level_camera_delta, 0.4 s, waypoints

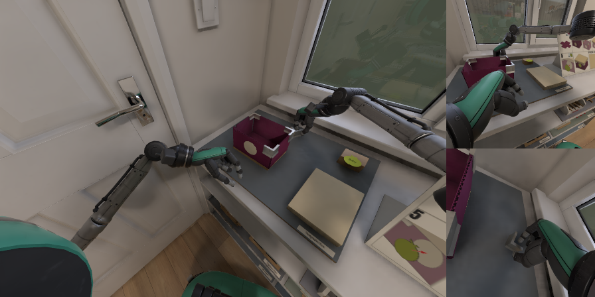R 302 421 498, -1 100 -1, -26 1 96, 12, tips 15 27 124, 15 66 125, 6 43 74, -10 40 66, -21 40 59. L 11 366 234, 58 71 -40, -75 26 -61, 5, tips 15 -32 125, 15 -61 125, 6 -44 74, -10 -40 66, -22 -39 60. Base. Camera 458, -4 72 69, 100 6 0

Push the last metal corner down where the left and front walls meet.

R500500499500500500492t500506500i500494500m500500500r500500499l500500500 L500500499500500500501t502501500i500500500m500500499r500500500l500499500 B500500500
